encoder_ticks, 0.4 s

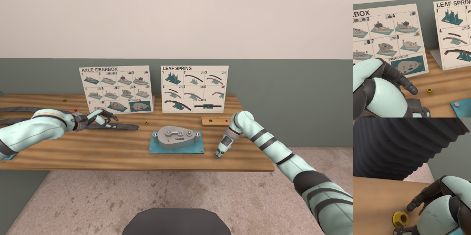R joints 35 41 -29 86 130 -125 -52, 407 -219 18, 0 0 -100, -64 76 0, 17, tips 12 19 105, 13 60 106, 5 37 62. L joints 22 85 -25 122 77 -38 82, 467 267 192, 11 -63 -76, -99 -17 -1, 13, tips 13 -21 105, 13 -58 105, 5 -36 62. Torso joints 280. Base. Head 0 41. Camera 122 1 588, 69 0 -73, 0 -100 0
2451,2513,1716,3026,3529,629,1451,17,12,19,105,13,60,106,5,37,62,2299,3016,1761,3434,2925,1613,2982,13,13,-21,105,13,-58,105,5,-36,62,280,0,0,2048,2048,2519

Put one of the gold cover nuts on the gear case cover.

2448,2507,1717,3021,3517,633,1444,11,12,25,105,13,53,106,5,37,62,2299,3015,1761,3434,2925,1613,2981,13,13,-21,105,13,-58,105,5,-36,62,280,0,0,2048,2049,2519
